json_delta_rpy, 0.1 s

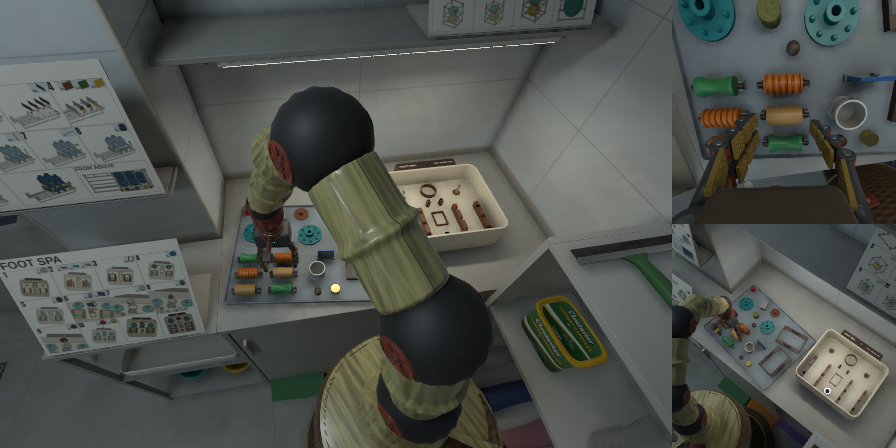R 521 40 909, 0 1 -100, -51 -86 -1, 72. Base. Camera 41 153 1737, 50 -32 -81, -54 -84 0

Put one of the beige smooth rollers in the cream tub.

{"arm": {"position": {"x": -0.3, "y": -0.6, "z": -6.7}}}
